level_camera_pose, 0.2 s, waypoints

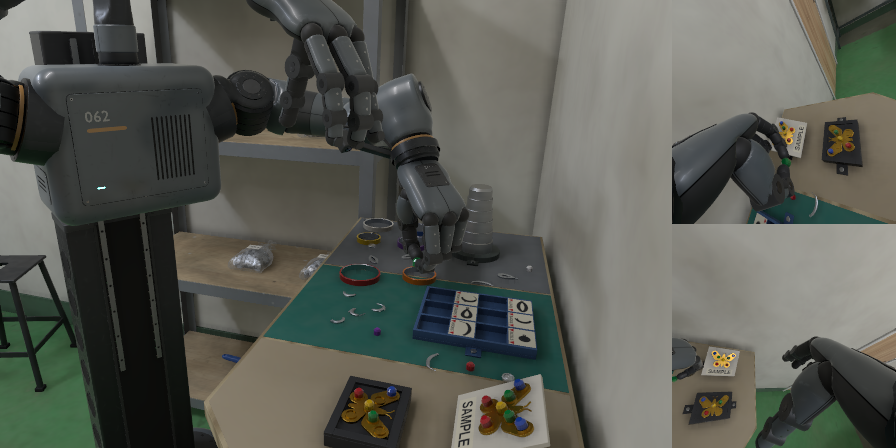R -12 68 490, 0 100 0, 63 0 -77, 96, tips 17 -13 122, 29 106 123, 6 107 125, -18 107 121. L 115 271 606, 0 100 0, -38 0 92, 0, tips 17 -33 107, 25 -56 109, 6 -44 65, -13 -42 58. Base. Camera 440, 0 33 94, 100 -1 0
R497517373500600500563500423096t500500500i500500500m500500500r500500500 L529568401500600500462500592000t500500500i500500500m500500500r500500500 B500500500

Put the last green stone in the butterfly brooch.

L522573391500600501459500591000t501497499i500504498m500500501
